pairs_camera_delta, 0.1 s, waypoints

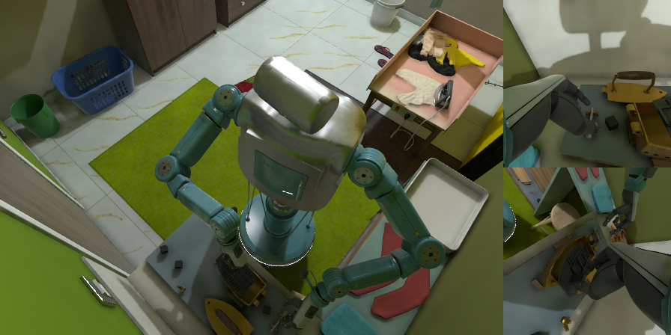R -83 319 1068, -46 48 75, 72 69 -1, 7, tips 17 33 123, 16 65 125, 6 45 63. L 108 486 1048, -55 28 78, 24 -84 48, 22, tips 15 -21 124, 15 -73 126, 6 -43 75. Base. Camera 1274, 1 -49 -87

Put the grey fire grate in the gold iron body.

R: position x=+3 y=+6 z=+5 rotation rx=-0.9 ry=+0.6 rz=+1.1 grip=-7 thumb thumb_x=+5 thumb_y=+34 thumb_z=-16 index index_x=+6 index_y=-37 index_z=-19 middle middle_x=+0 middle_y=+0 middle_z=+0 | L: position x=+0 y=-1 z=+0 rotation rx=+0.1 ry=+0.0 rz=+0.2 grip=-1 thumb thumb_x=+0 thumb_y=+0 thumb_z=+0 index index_x=+0 index_y=+0 index_z=+0 middle middle_x=+0 middle_y=+0 middle_z=+0 | base forward=+0 left=+0 turn_left=+0.0
